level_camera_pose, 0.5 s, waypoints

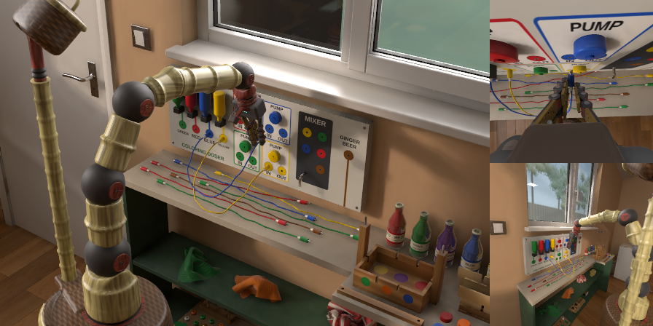R 48 1101 2068, 21 93 30, 82 0 -57, 13. Base. Camera 1346, 0 50 87, 100 0 0
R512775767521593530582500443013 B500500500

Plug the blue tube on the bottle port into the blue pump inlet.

R515774772521593530582500443011
